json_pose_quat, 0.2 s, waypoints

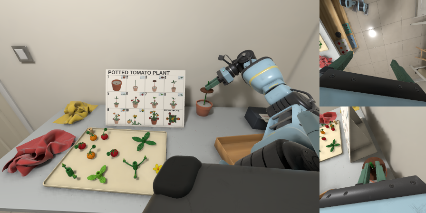R 278 -784 177, 68 21 -71, 30 -95 0, 17. L 412 339 412, 0 0 -100, 0 100 0, 110. Base. Head -60 32. Camera 175 -78 464, 42 -74 -53, -87 -50 0
{"right": {"position": [0.278, -0.784, 0.177], "rotation": [0.057, -0.913, -0.140, -0.379], "gripper": 0.017}, "left": {"position": [0.412, 0.339, 0.412], "rotation": [0.002, 0.000, 1.000, 0.000], "gripper": 0.110}, "base": [0.000, 0.000, 0.000], "head": [-1.048, 0.557]}

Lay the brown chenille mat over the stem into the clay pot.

{"right": {"position": [0.277, -0.785, 0.136], "rotation": [0.057, -0.913, -0.139, -0.379], "gripper": 0.011}, "left": {"position": [0.412, 0.339, 0.411]}}
